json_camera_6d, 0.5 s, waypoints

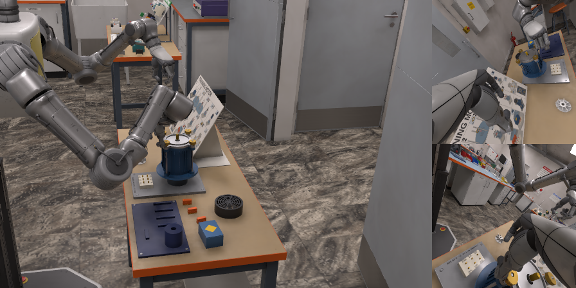R -226 -9 1799, -15 82 55, -58 -52 62, 22, tips 15 23 122, 17 74 123, 7 47 80, -11 43 71. L -224 -257 2052, -4 90 43, -78 -30 55, 18, tips 16 -27 122, 17 -75 123, 7 -47 80, -11 -43 71. Base. Camera 963, 4 -90 -43
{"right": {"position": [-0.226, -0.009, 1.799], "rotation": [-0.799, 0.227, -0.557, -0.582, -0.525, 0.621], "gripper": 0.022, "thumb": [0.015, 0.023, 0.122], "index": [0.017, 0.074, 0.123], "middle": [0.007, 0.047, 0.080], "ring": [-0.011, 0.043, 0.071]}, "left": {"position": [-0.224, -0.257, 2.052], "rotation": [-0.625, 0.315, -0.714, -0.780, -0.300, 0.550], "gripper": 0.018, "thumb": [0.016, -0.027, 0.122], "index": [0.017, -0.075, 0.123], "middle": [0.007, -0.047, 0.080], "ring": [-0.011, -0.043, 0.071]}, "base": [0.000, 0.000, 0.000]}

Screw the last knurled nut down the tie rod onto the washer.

{"right": {"position": [-0.215, 0.003, 1.773], "rotation": [-0.793, 0.234, -0.562, -0.590, -0.522, 0.616], "gripper": 0.017, "thumb": [0.016, 0.028, 0.122], "index": [0.018, 0.075, 0.123], "middle": [0.007, 0.047, 0.079], "ring": [-0.011, 0.043, 0.071]}, "left": {"position": [-0.224, -0.257, 2.054], "rotation": [-0.625, 0.314, -0.715, -0.780, -0.299, 0.550], "gripper": 0.018, "thumb": [0.015, -0.027, 0.122], "index": [0.017, -0.075, 0.123], "middle": [0.007, -0.047, 0.080], "ring": [-0.011, -0.043, 0.071]}, "base": [0.000, 0.000, 0.001]}
